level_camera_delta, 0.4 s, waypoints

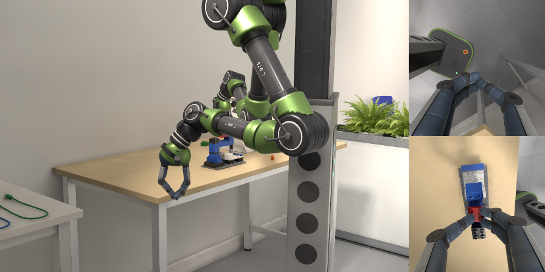R 79 377 2240, 2 100 -1, 73 -3 -69, 8, tips 0 -12 144, 12 14 146, -12 13 146. L -84 428 1454, 0 100 0, -100 0 -5, 0, tips 0 6 144, 12 -3 146, -12 -3 146. Base. Camera 1310, 0 17 98, 100 0 0

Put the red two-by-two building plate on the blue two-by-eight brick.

R498510496499500500492t500512494i500491497m500490496 L500500501500501500500t500500500i500502499m500502499 B499500500
